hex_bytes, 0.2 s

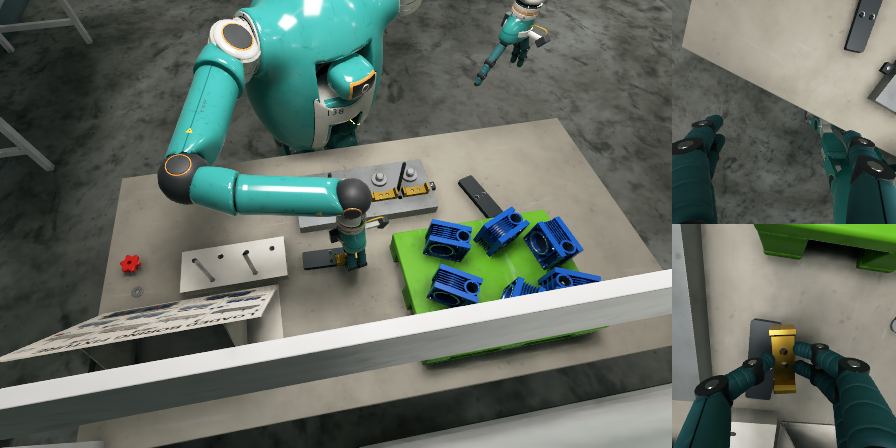R 24 751 348, 1 100 -2, 34 -2 -94, 19, tips 0 -18 145, 12 18 146, -12 17 146. L 430 601 823, 0 100 0, -83 1 -56, 126, tips 0 75 145, 12 -74 147, -12 -74 147. Base. Camera 822, -1 87 50, 100 1 0

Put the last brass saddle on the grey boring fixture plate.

8D25ED7D88097F087BF7C800800800800800800800800800800800800800800800000800800800800800800800800800800800800
